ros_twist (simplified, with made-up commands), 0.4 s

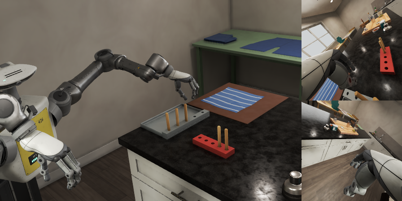R 542 -382 1247, 0 0 -100, 100 0 0, 71, tips 11 7 134, 25 95 136, 6 95 135, -11 96 131. L 648 512 1096, 23 2 -97, -96 -14 -23, 23, tips 16 -32 134, 24 -69 135, 7 -72 135, -11 -72 132. Base. Camera 1103 -1009 1791, -36 84 -40, 93 35 -11

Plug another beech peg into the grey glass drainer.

right_twist: {linear: {x: 0.001, y: 0.000, z: 0.000}, angular: {x: 0.00, y: 0.00, z: 0.00}}
right_gripper: {position: 0.071}
right_thumb: {thumb_x: 0.000, thumb_y: 0.000, thumb_z: 0.000}
right_index: {index_x: 0.000, index_y: 0.000, index_z: 0.000}
right_middle: {middle_x: 0.000, middle_y: 0.000, middle_z: 0.000}
right_ring: {ring_x: 0.000, ring_y: 0.000, ring_z: 0.000}
left_twist: {linear: {x: 0.159, y: -0.155, z: -0.012}, angular: {x: 0.00, y: 0.03, z: 0.58}}
left_gripper: {position: 0.025}
left_thumb: {thumb_x: 0.001, thumb_y: -0.005, thumb_z: -0.001}
left_index: {index_x: 0.000, index_y: 0.000, index_z: 0.000}
left_middle: {middle_x: 0.001, middle_y: 0.004, middle_z: 0.000}
left_ring: {ring_x: 0.000, ring_y: 0.000, ring_z: 0.000}
cmd_vel: {linear: {x: 0.000, y: 0.000}, angular: {z: 0.000}}
